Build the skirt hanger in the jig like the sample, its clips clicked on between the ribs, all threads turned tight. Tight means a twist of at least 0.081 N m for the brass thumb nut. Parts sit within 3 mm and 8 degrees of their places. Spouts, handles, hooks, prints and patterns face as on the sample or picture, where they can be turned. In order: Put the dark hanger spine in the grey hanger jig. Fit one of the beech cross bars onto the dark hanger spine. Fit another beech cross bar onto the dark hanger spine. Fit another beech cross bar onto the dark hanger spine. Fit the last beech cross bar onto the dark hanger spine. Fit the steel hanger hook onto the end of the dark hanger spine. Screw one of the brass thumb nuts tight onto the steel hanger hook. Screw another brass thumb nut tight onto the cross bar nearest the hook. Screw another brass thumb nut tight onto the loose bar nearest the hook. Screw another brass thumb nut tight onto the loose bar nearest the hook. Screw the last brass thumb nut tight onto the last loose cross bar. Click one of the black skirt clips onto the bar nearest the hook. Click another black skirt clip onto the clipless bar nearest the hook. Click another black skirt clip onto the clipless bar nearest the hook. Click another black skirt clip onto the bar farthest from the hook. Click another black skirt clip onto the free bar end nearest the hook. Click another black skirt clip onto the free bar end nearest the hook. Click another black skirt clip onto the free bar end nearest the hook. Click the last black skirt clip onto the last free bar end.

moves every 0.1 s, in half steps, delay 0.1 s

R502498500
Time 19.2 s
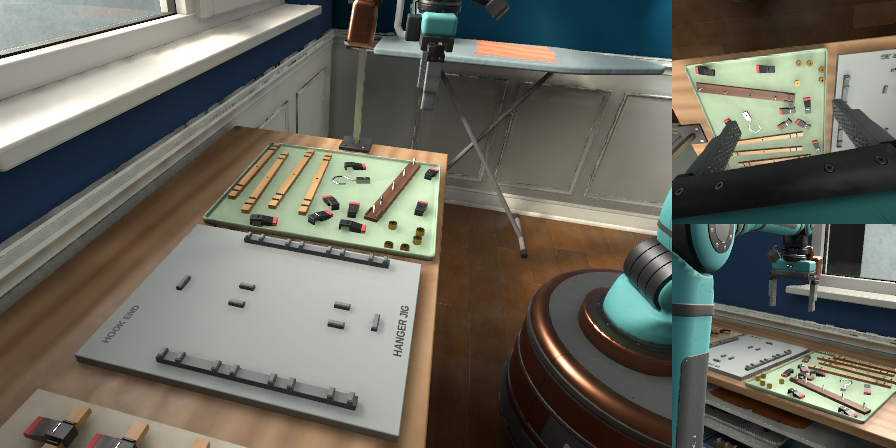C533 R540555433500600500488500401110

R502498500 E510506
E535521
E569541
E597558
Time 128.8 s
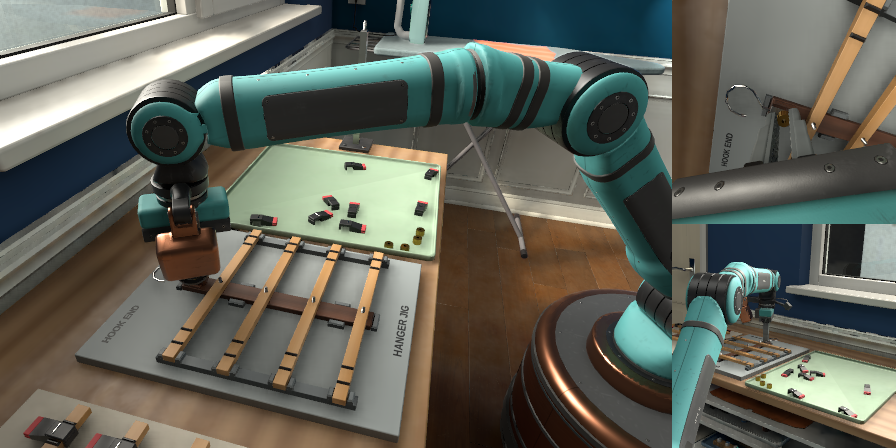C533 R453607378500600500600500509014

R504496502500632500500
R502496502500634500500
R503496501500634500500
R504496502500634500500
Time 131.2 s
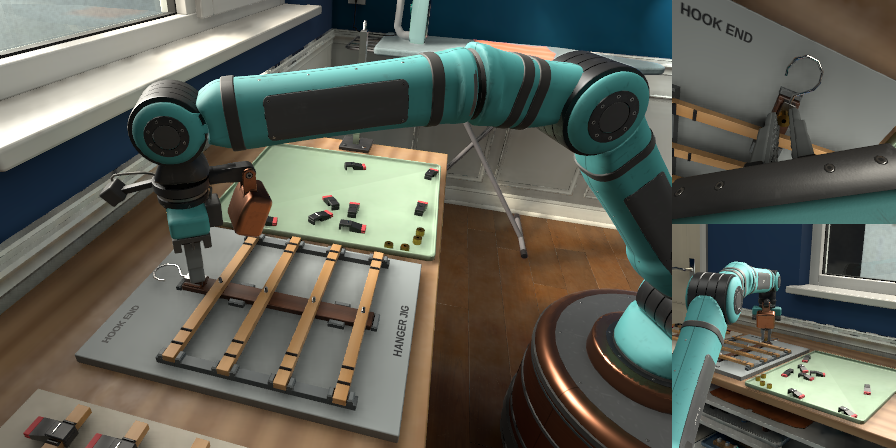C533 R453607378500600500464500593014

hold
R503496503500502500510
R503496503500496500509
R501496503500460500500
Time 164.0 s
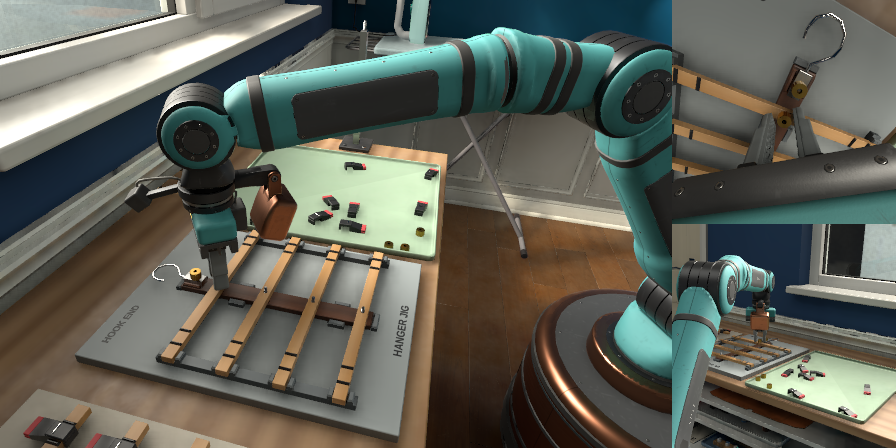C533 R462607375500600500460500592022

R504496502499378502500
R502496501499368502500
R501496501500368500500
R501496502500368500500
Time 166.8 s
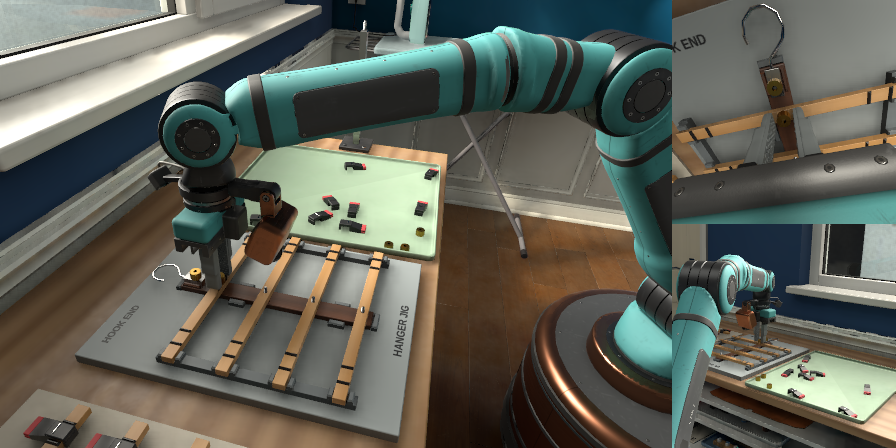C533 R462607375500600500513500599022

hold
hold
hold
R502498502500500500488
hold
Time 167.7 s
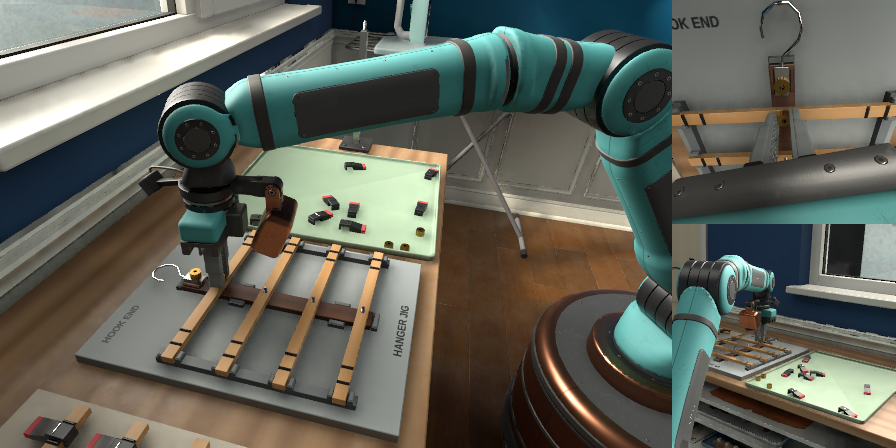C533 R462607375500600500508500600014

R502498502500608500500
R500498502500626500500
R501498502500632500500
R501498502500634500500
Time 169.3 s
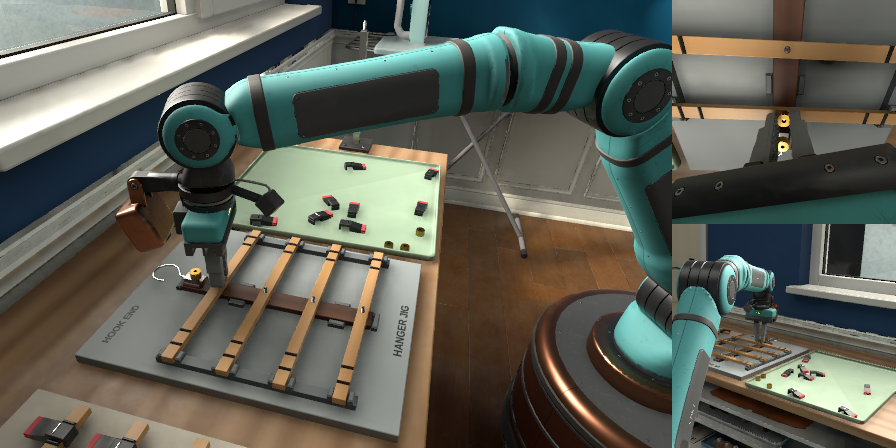C533 R462607375500600500492500400014

R502498502500634500500
R503498501500634500500
R503498501500634500500
R501498501500634500500
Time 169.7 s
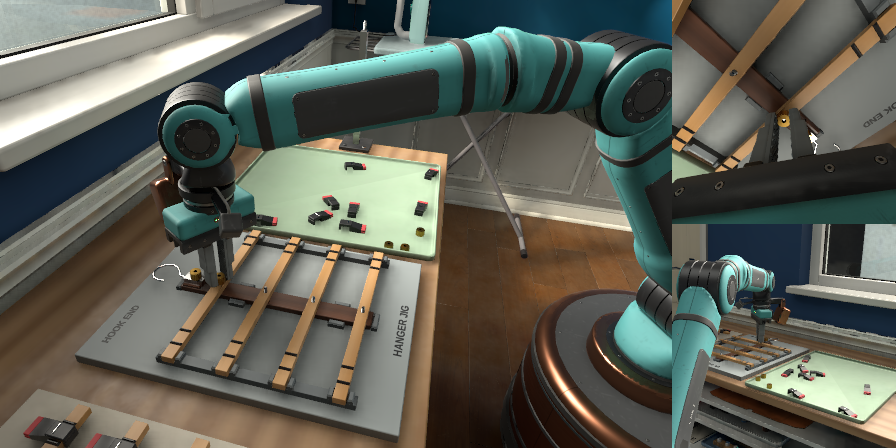C533 R462607375500600500421500439014

R502498501500632500500
R502498501500632500500
R502498500500634500500
R502498502500634500500
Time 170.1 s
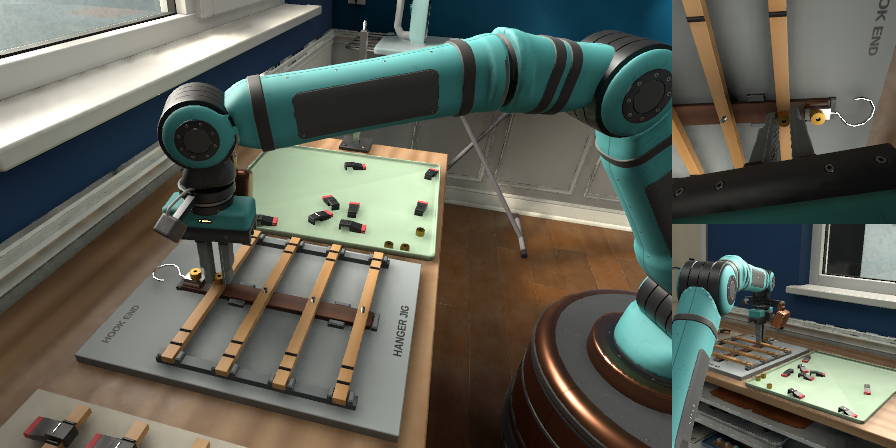C533 R462607375500600500404500528014

R502498501500634500500
R501498502500634500500
R501498502500608500500
R502498501500564500500
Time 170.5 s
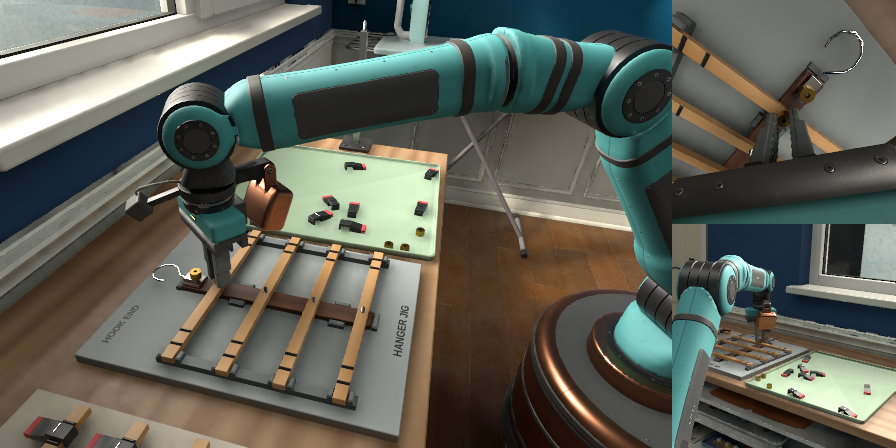C533 R462607375500600500453500588014

hold
hold
hold
hold
R502496501500502500510
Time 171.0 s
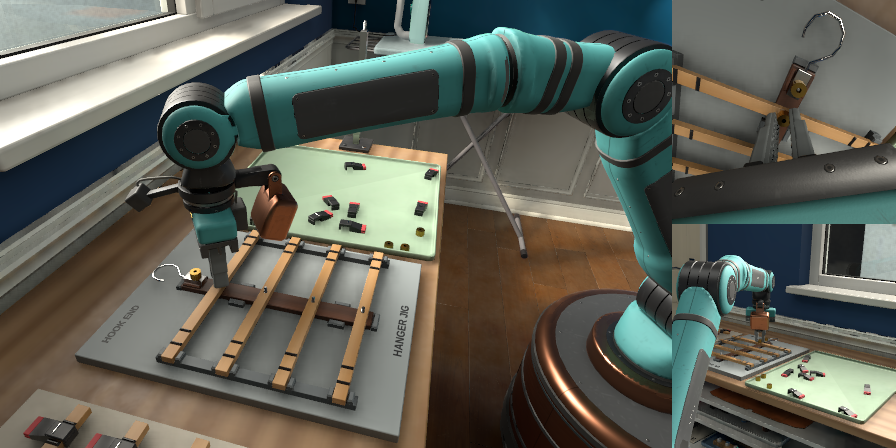C533 R462607375500600500463500593014

R502496501500496500508
R502496501500456500500
R501496503499412502500
R501496503499380502500
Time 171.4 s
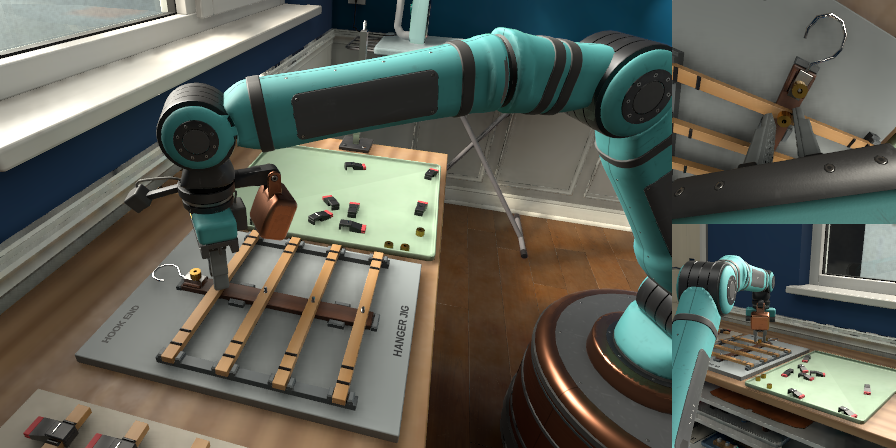C533 R462607375500600500456500590022

R503496502500368500500
R503496500500366500500
R503498501500366500500
R503498501500366500500
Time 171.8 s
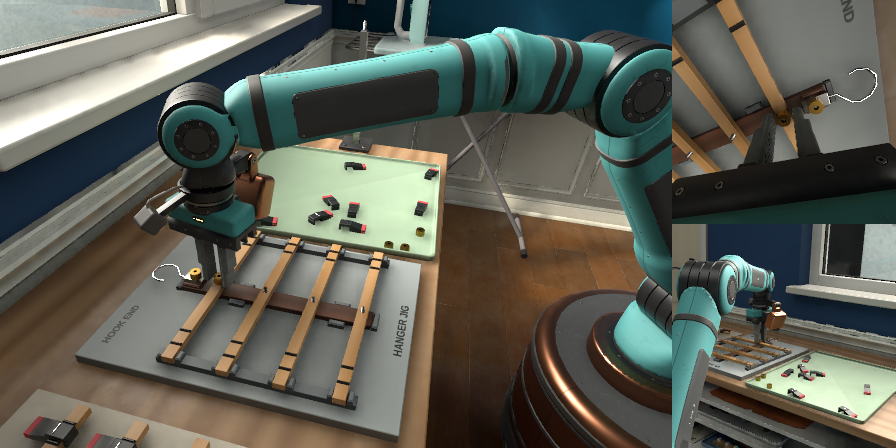C533 R462607375500600500406500534022

R502496502500366502500
R502496502500366502500
R502496501499366502500
R502496501500366500500
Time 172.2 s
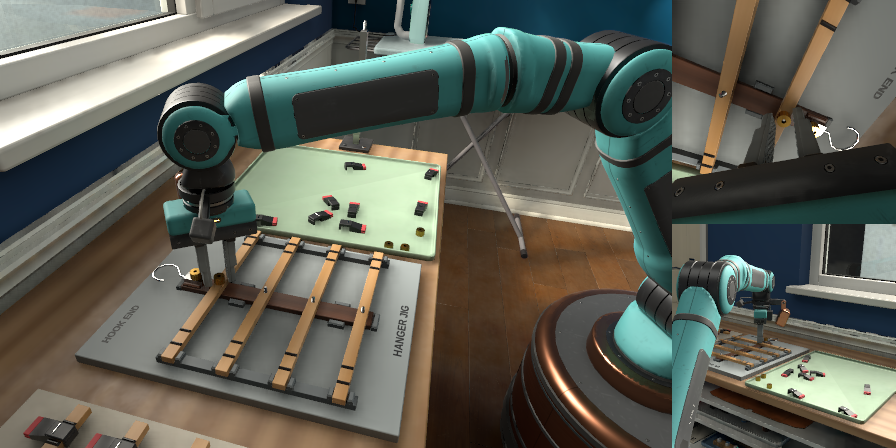C533 R462607375500600500417500444022

R502496501500368500500
R501496502500368500500
R504498503500366500500
R502498501500366500500
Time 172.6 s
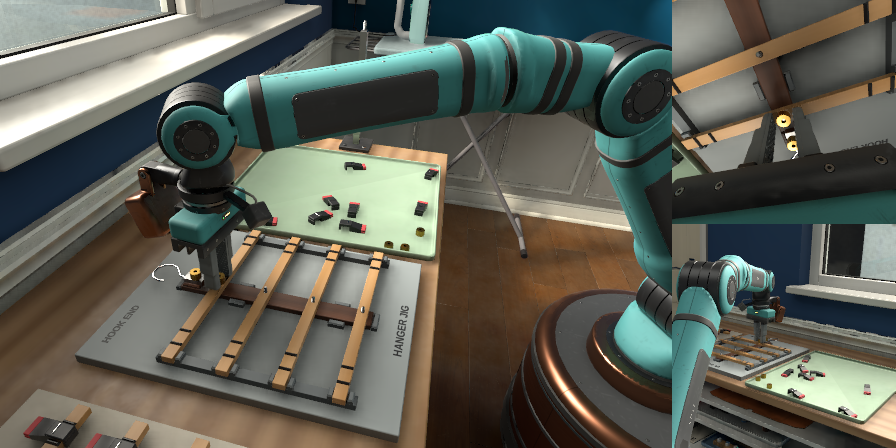C533 R462607375500600500475500403022

R502496502500366500500
R502496502498366500500
R502496501498366499500
R502496501500366500500
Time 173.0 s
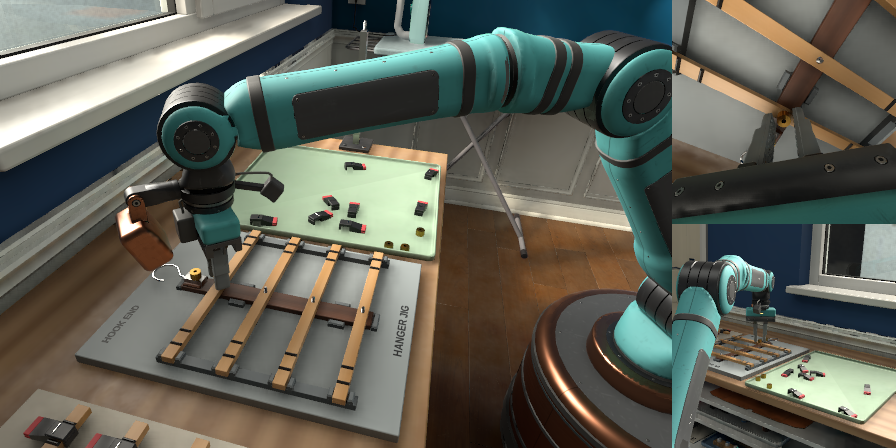C533 R462607375500600501555500417022

R501496501500368500500
R503496501500368500500
R503498503498366501500
R502498502498366500500
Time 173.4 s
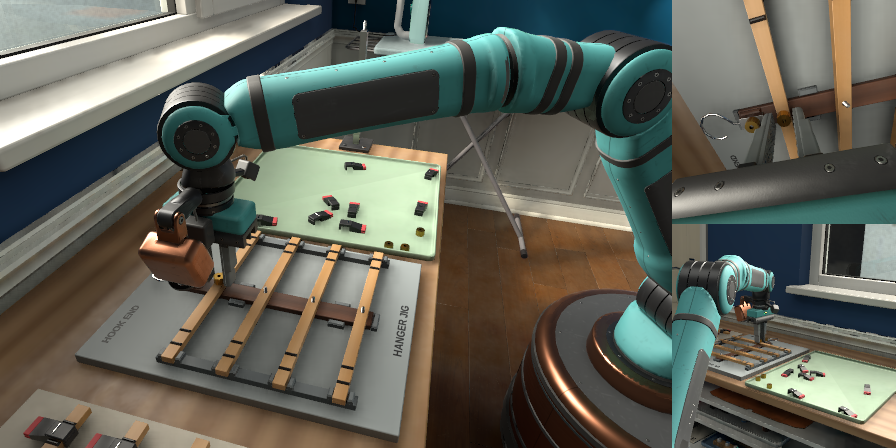C533 R462607375500600501599500485022

R502496502500366500500
R502496501500366500500
R502496501500366500500
R502496501500366500500
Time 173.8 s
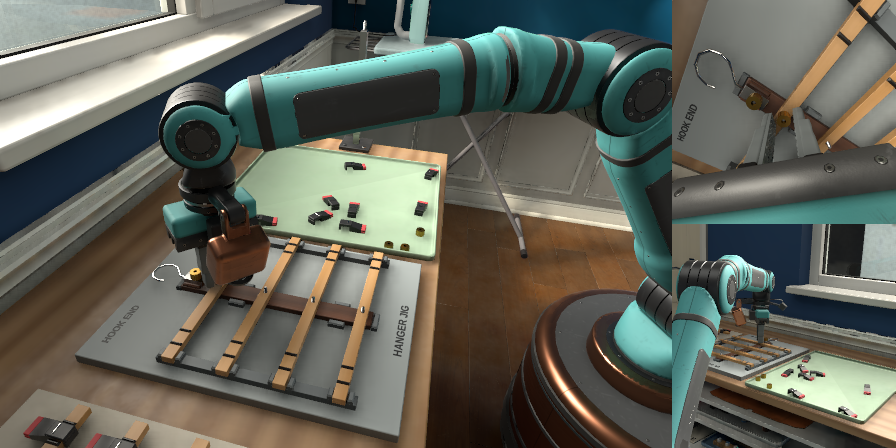C533 R462607375500600500578500563022

R501496502500374500500
R501498502500414500500
R502498501500458500500
hold
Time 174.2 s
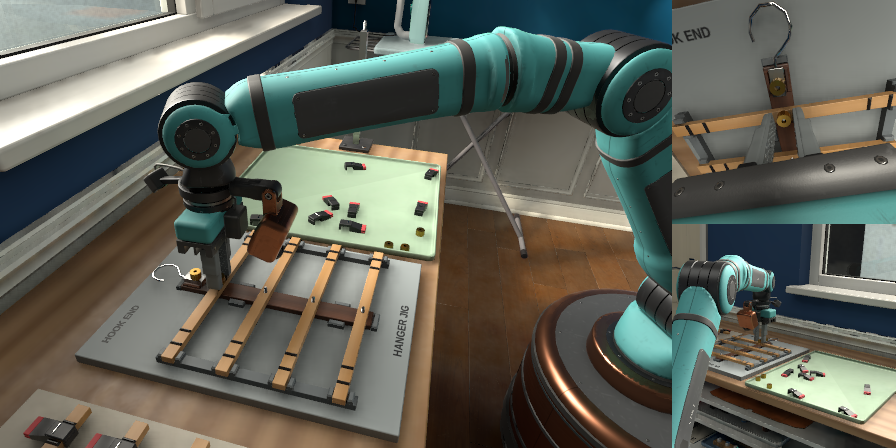C533 R462607375500600500511500599022

hold
hold
R502496502500500500488
hold
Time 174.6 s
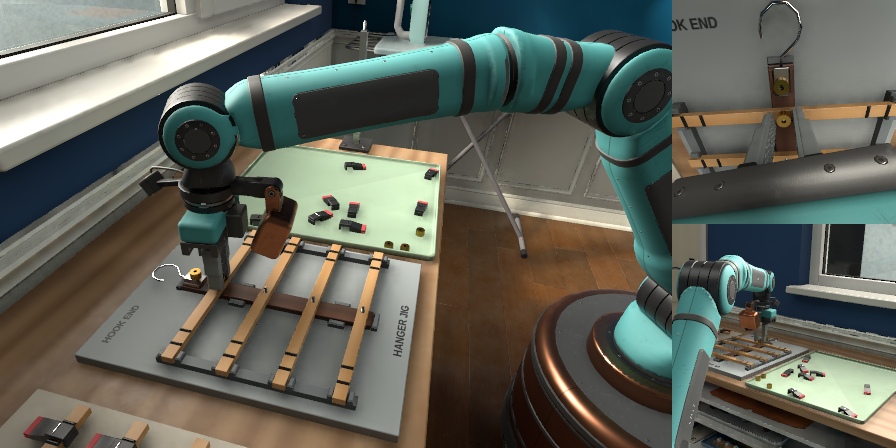C533 R462607375500600500508500600022

hold
hold
R502496502500524500496
R502496502500570500505
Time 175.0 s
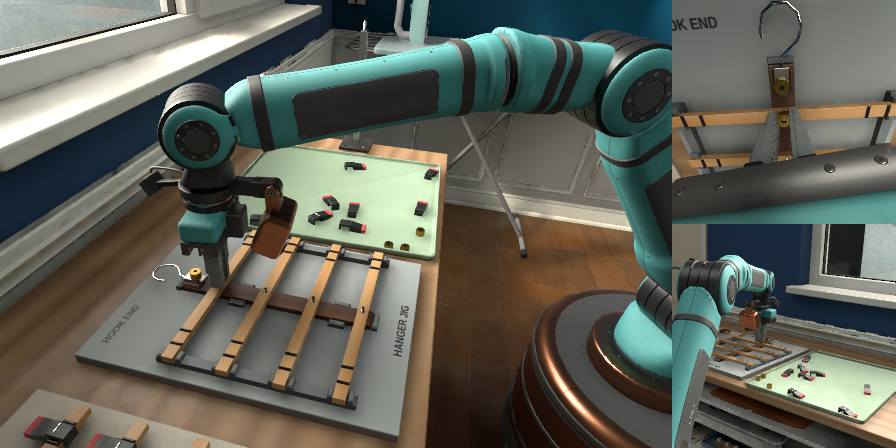C533 R462607375500600500509500600014

R502496502500608500500
R502496501500628500500
R501496502500632500500
R501496502500634500500
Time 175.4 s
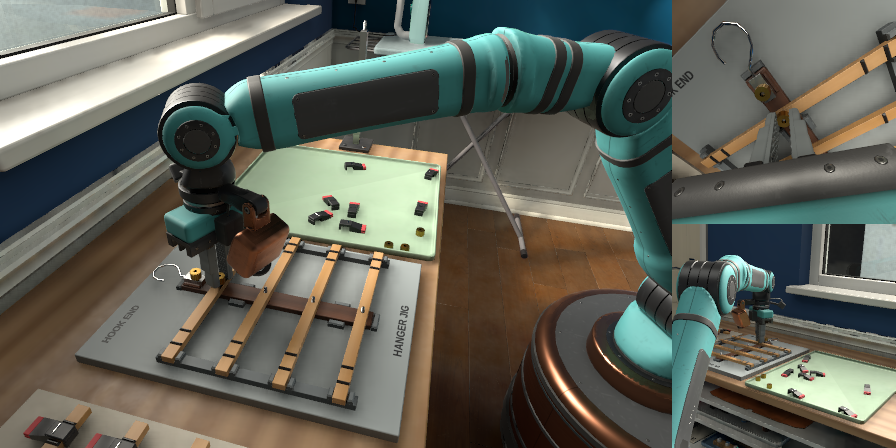C533 R462607375500600500567500574014

R501496501500632500500
R502496501500632500500
R502496501500634500500
R502496502500634500500
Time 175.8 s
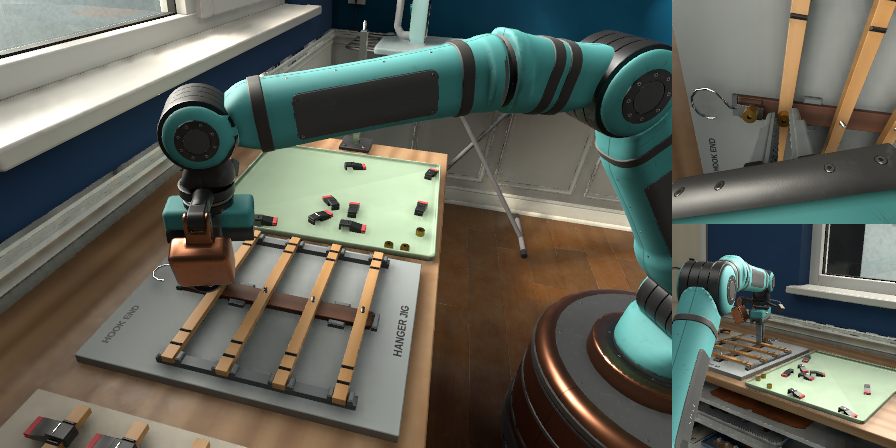C533 R462607375500600500599500490014

R502496502500634500500
R503496501500634500500
R503496501501634502500
R501496501501634501500
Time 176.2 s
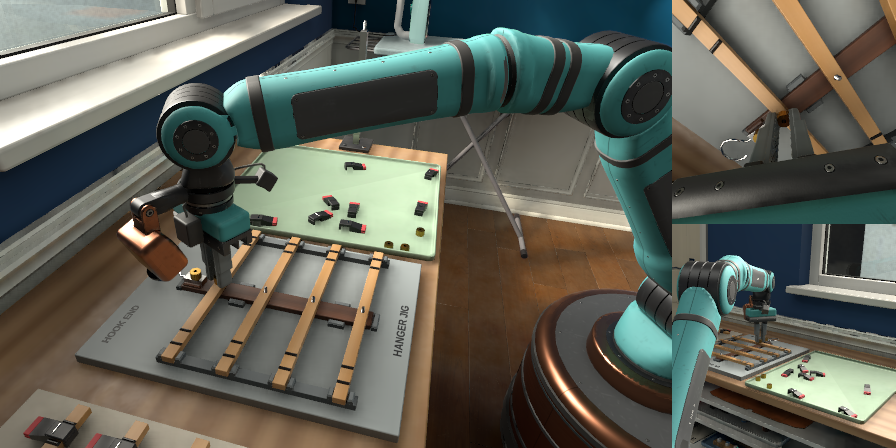C533 R462607375500600500567500426014

R502496501500632500500
R502496501500632500500
R502496500500634500500
R502496502500634500500
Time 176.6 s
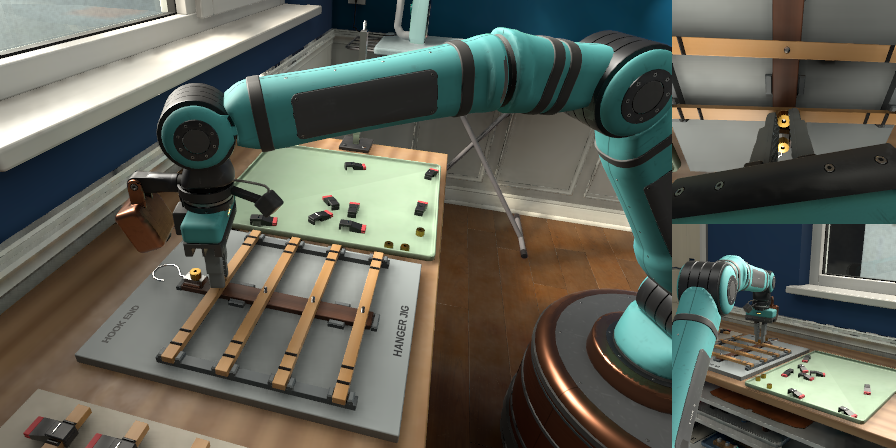C533 R462607375500600500491500400014

R502496502500634500500
R503496501500634500500
R503496500502634499500
R501496501500632500500
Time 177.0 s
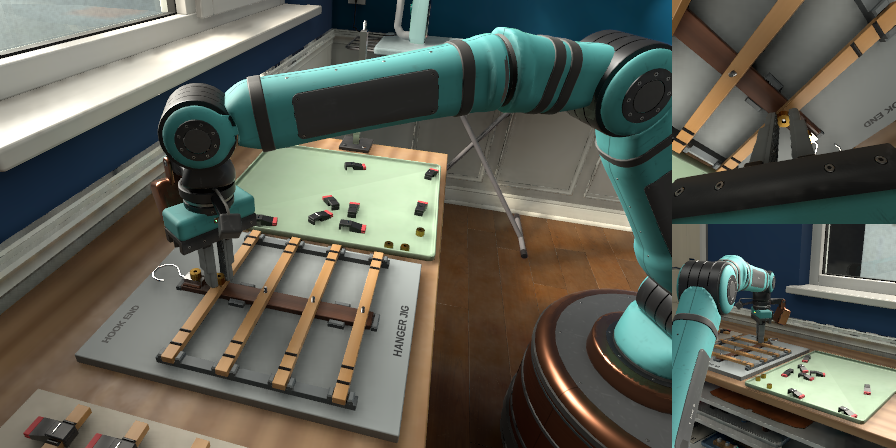C533 R462607375500600500420500440014

R502496501500632500500
R501496503500634500500
R502496502500634500500
R502496502500496500500
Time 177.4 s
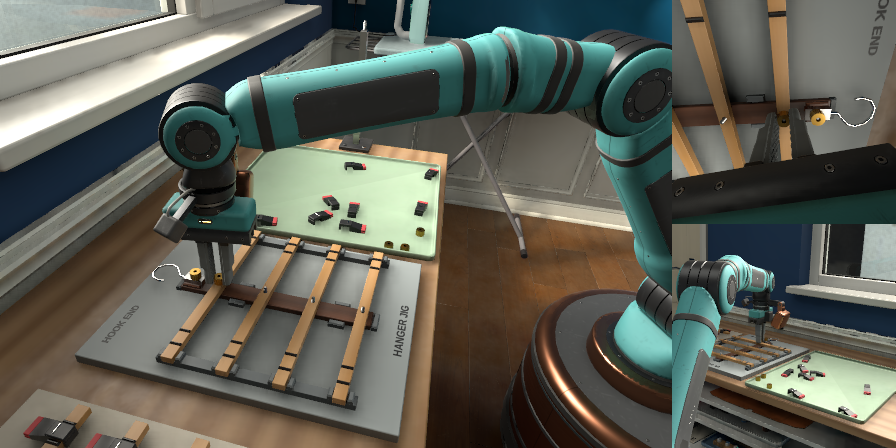C533 R462607375500600500402500518014

hold
hold
hold
hold
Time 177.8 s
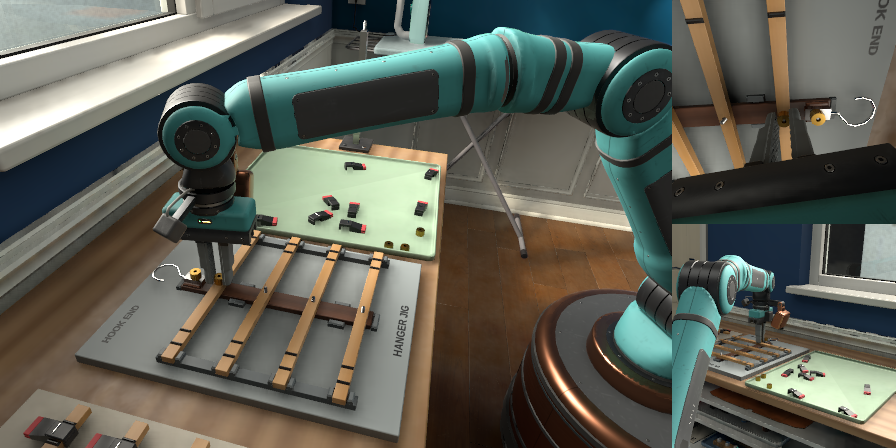C533 R462607375500600500400500507014

R502496502500544500500
R502496502500586500500
R502496502500602500500
R502496499500584500510
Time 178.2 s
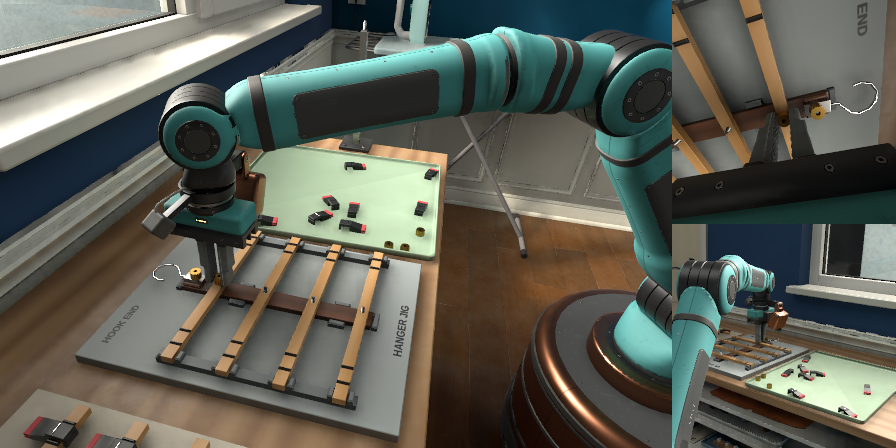C533 R462607375500600500410500543015

R501496502500552500500
R501498502
hold
R503498500498494501500
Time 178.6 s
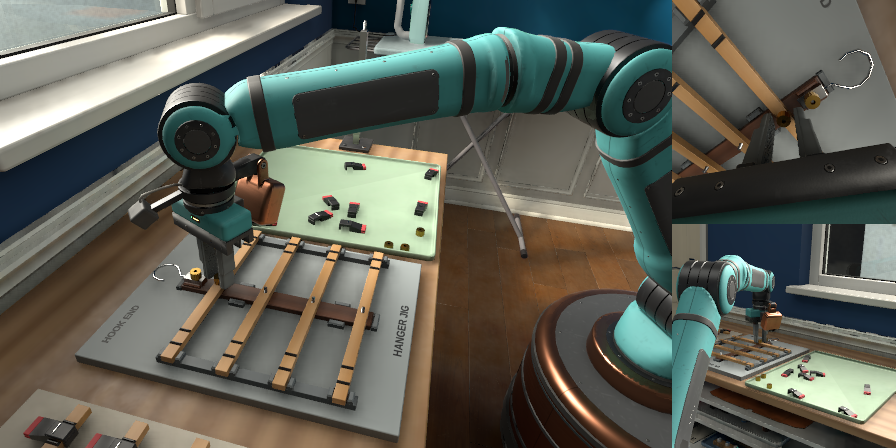C533 R462607375500600500422500563024

R503496500498454501500
R503496500500410500500
R501496502500380500500
R501498502500378500500
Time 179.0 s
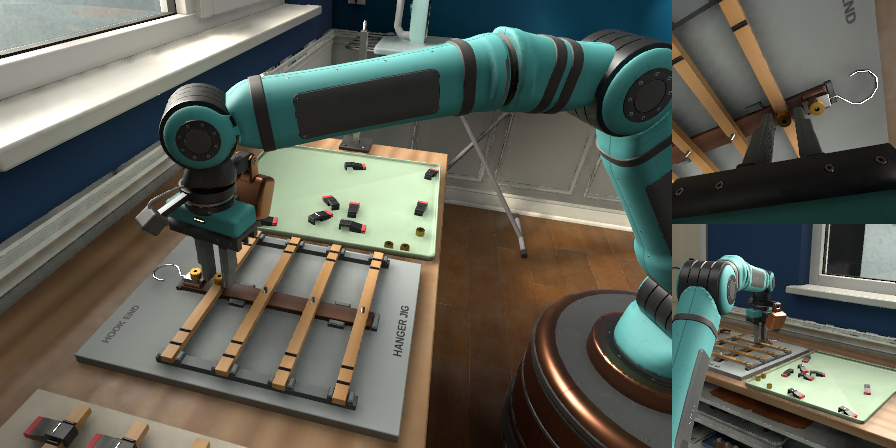C533 R462607375500600500406500533024

R502496501500414502500
hold
hold
hold
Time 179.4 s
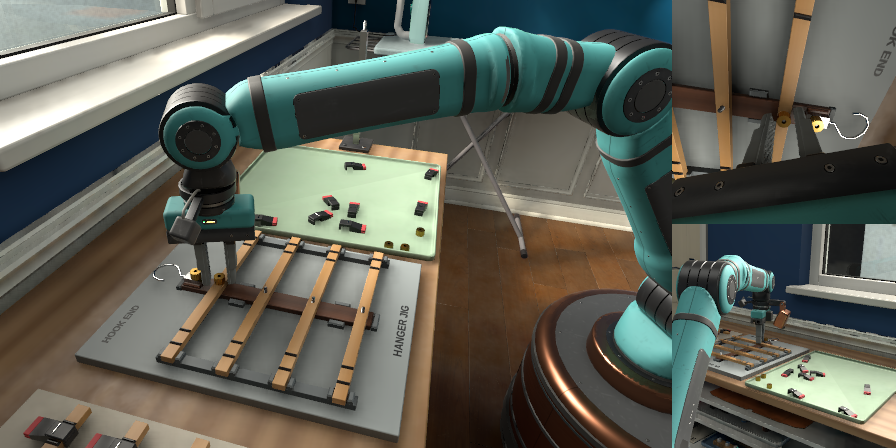C533 R462607375499600500401499486024

R502498502500500500500
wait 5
R502494502
hold
hold
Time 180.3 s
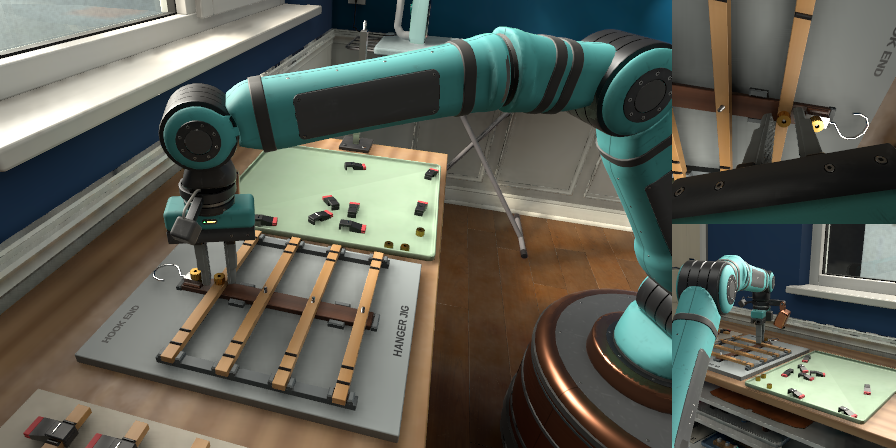C533 R462607375500600500401500486024

hold
R504486503
R508472503498498498500
R528458516498490498500
R554454530500482500504
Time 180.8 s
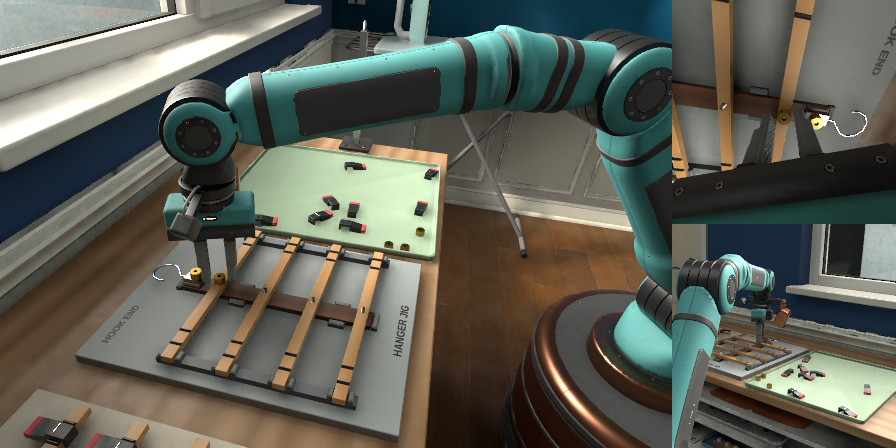C533 R463606376500600500401500485024

R584464546500472502500
R601476555500466502500
R605492559500462500500
R603496559500460500500
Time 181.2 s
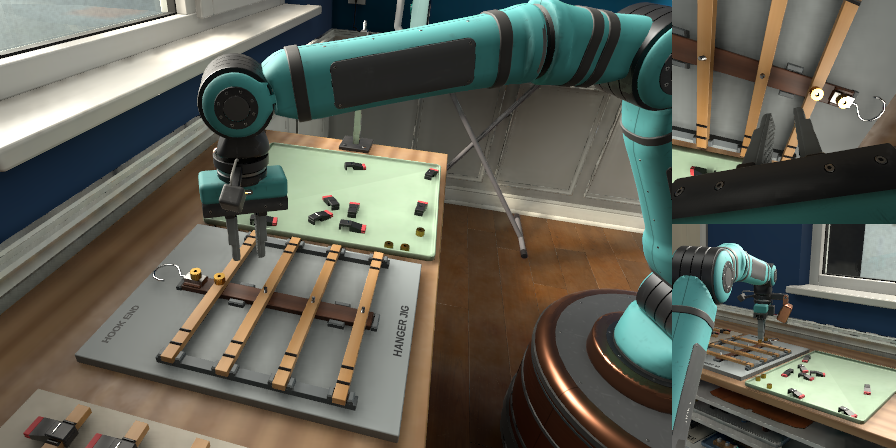C533 R477599384500600499405499468027

R601498555500458500500
R599496553500458500500
R596496554500458500500
R595496552501458498500
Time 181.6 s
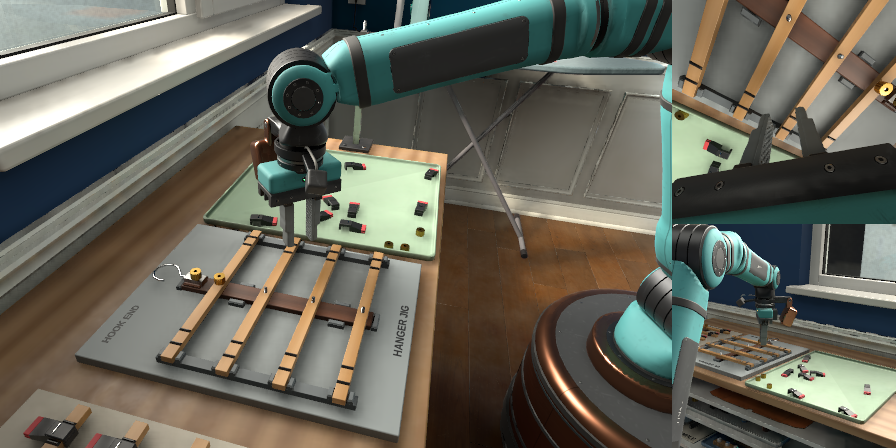C533 R493600392500600499415499447028

R591496551501458498500
R591496549500458500500
R593498552500460500500
R596498553500460500500
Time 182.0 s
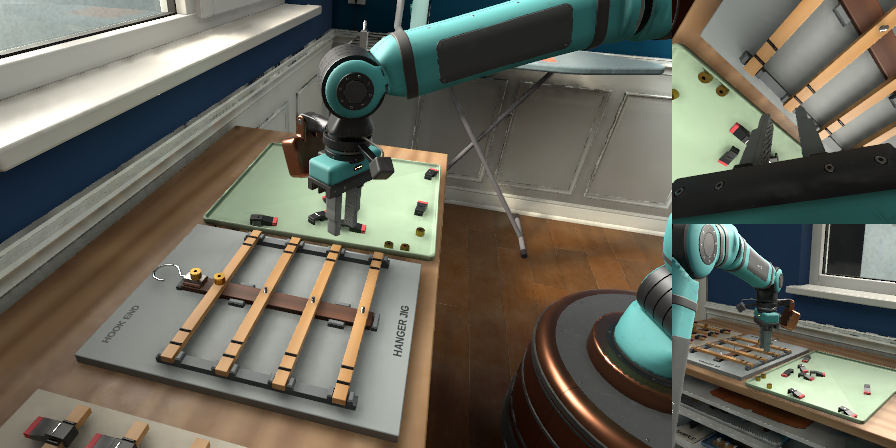C533 R509599401500600499432500427028

R598498554500458500500
R602498557500458500500
R604502558500460500500
R602508555503464501500
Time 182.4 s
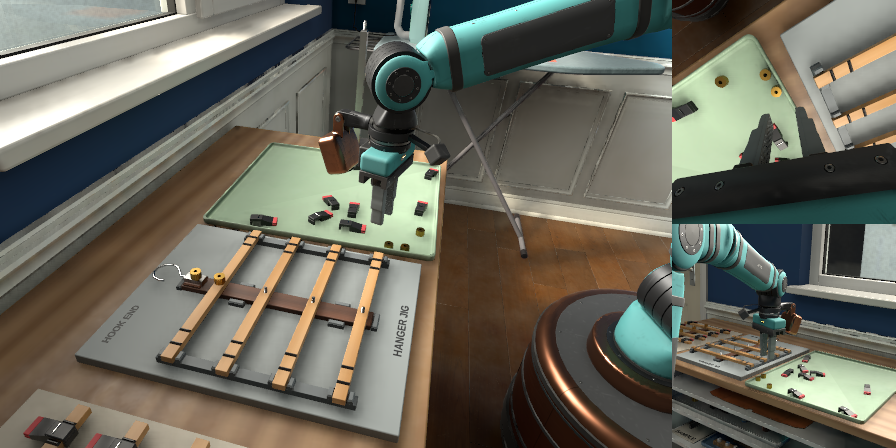C533 R527600411500600499453499412028

R587520546502470499500
R568528536500478500500
R542530524500486500500
R522524512500492500500
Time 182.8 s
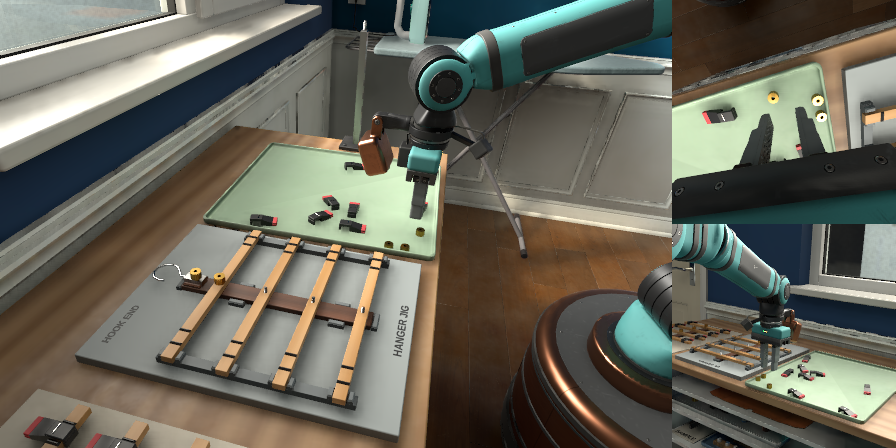C533 R543603419500600500471500404028

R509514504
R504504501500498500500
R502500499
hold
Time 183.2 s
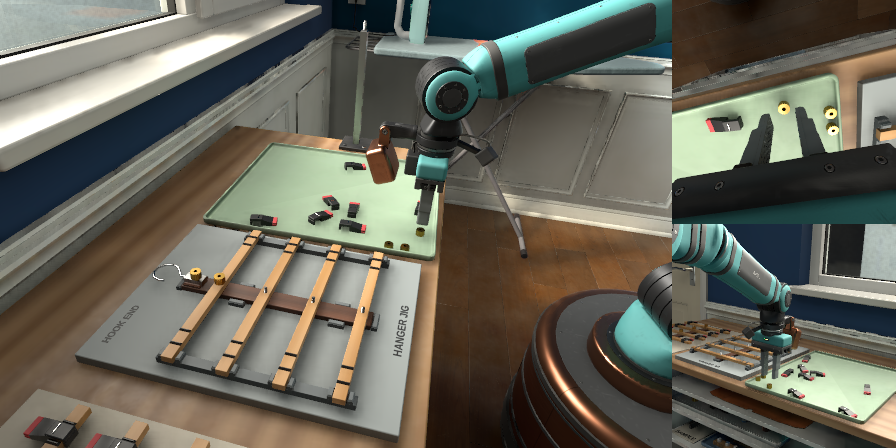C533 R545606421500600499475499403028

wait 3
R502498500
hold
hold
R502510500
R500522500
R500534500
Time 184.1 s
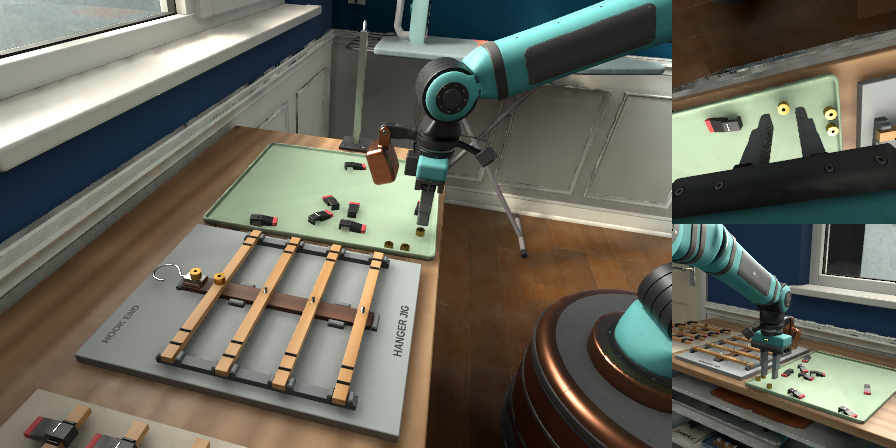C533 R545607421500600499475499403028

R500536500
R502530501
R502520501
R502510500
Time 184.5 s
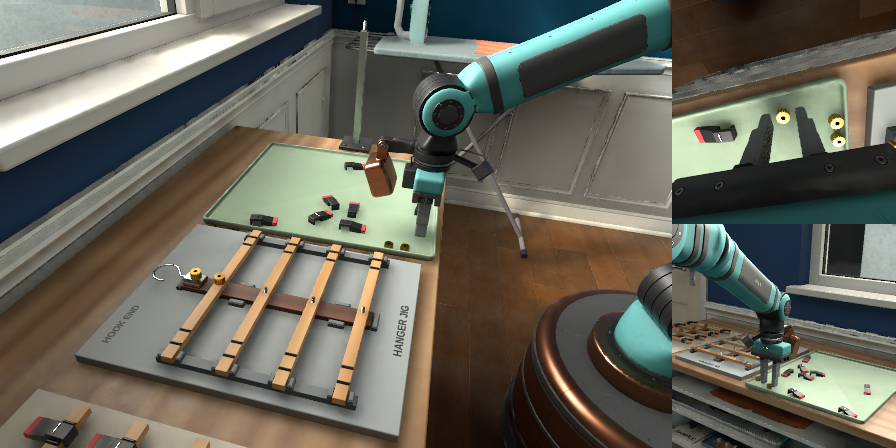C533 R545614421500600499475500403028

hold
hold
hold
R502498501500500500472
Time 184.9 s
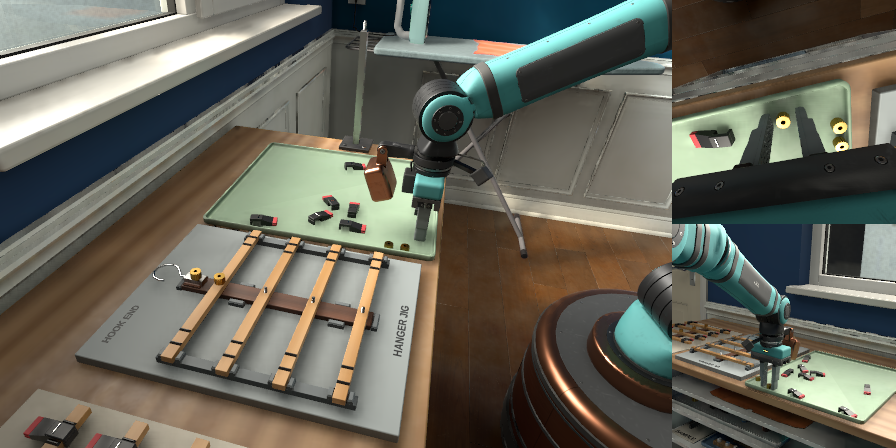C533 R545615421500600499475499403028

hold
hold
hold
R500496500
R500484500
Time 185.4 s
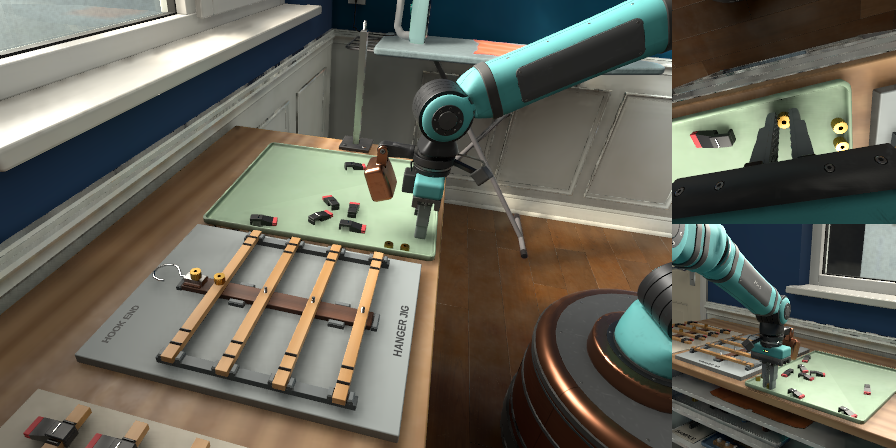C533 R545615421500600499475500403014

R500468498502498500500
R492442492502492500500
R477424481500484500500
R450426461500474500500
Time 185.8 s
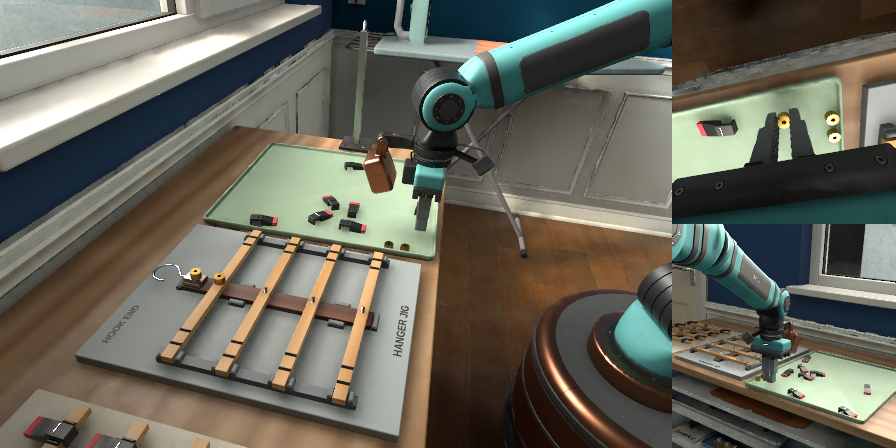C533 R544609420500600500478500402014

R427442442500466500500
R411466429500460500500
R408480427498456500500
R411490431498456500500
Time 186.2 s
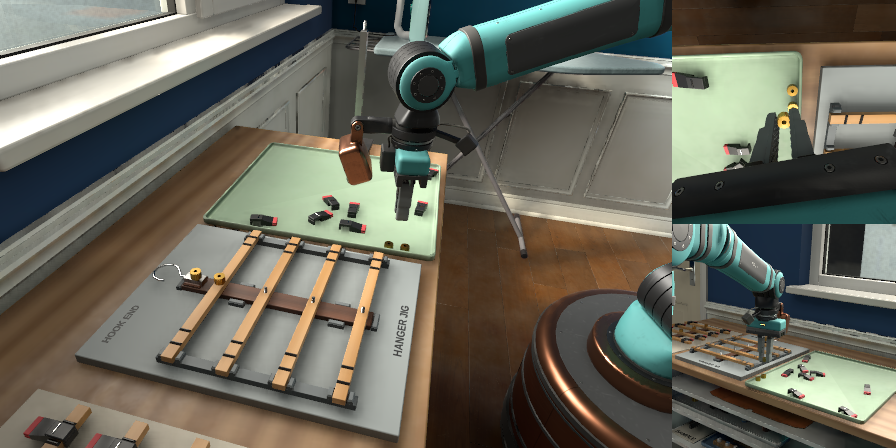C533 R531599410501600501499501400014

R416494435498456502500
R418496437500456502500
R420498436500456502500
R419498437500456500500
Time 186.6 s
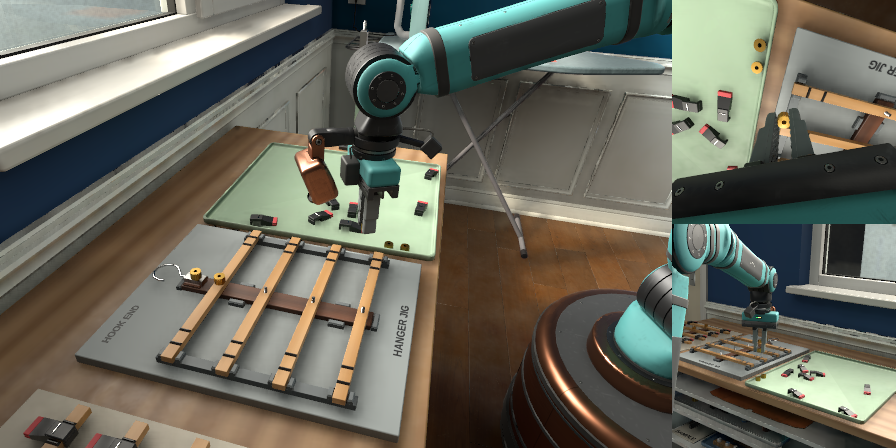C533 R515598398500600500527500404014

R418498436498456499500
R416498436498456499500
R412498433499458502500
R409500430499458502500
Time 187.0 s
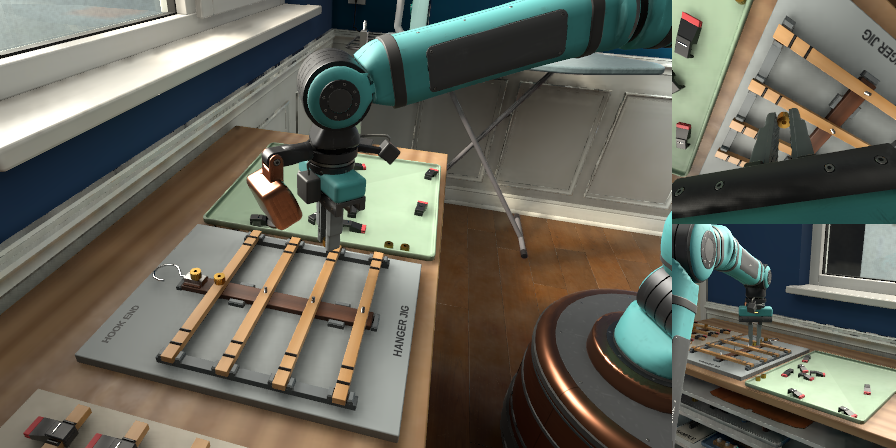C533 R500598386501600500552500415014

R409500430499460502500
R420508437500466500500
R434514451500474500500
R458518468499484501500
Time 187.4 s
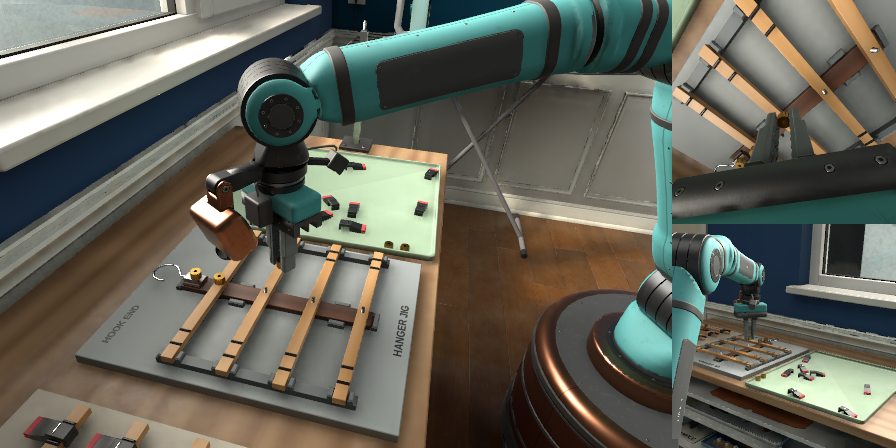C533 R484600374501600501571500429014

R479518484499490501500
R495510494
R500504500
hold
